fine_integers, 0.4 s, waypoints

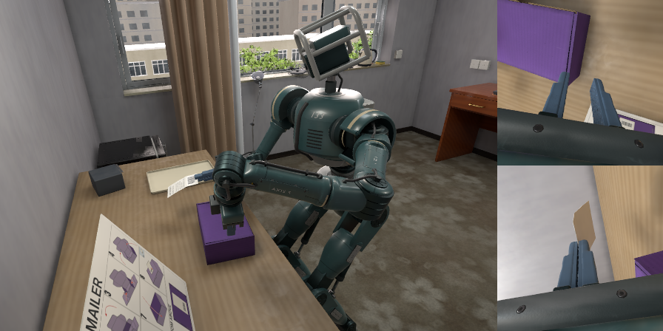R 513 -65 948, 97 -21 -14, -13 3 -99, 0. L 521 262 969, -8 -37 -93, 21 90 -37, 28. Base. Camera 719 863 1437, -35 -83 -43, -91 41 -4
51330,-6477,94761,-11896,14752,-12834,1,52057,26194,96883,-3507,-30278,5884,2841,0,0,0

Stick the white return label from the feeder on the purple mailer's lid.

43275,7703,94158,-11888,14779,-12804,8,52030,26210,96907,-3503,-30275,5899,2841,-9,3,-2
